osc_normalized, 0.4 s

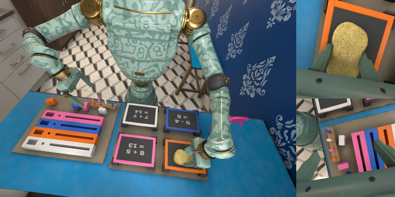R 388 -224 217, -1 42 -91, 100 0 -1, 110. L 575 279 71, 0 -30 -95, -100 0 1, 52. Base. Camera 765 74 724, -62 -1 -79, -10 99 7

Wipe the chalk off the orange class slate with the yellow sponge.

[0.000, 0.000, 0.000, 0.000, 0.000, 0.000, -0.99, -0.115, -0.030, -0.002, 0.000, 0.000, 0.000, 0.09, 0.000, 0.000, 0.000]
